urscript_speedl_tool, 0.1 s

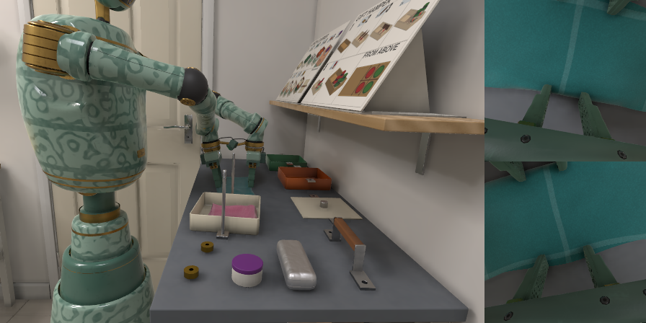R -73 317 1048, 22 97 0, -1 0 -100, 51. L 45 313 1051, -3 100 0, 2 0 100, 40. Base. Camera 335, 1 22 98, 100 -4 0

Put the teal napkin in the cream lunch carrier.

speedl(in_tool([-0.004, -0.001, 0.020, 0.00, 0.00, 0.00]), a=5) # right
rq_move(136) # right
speedl(in_tool([0.000, 0.001, 0.017, 0.00, 0.00, 0.00]), a=5) # left
rq_move(162) # left
set_base([0.000, 0.000, 0.00])
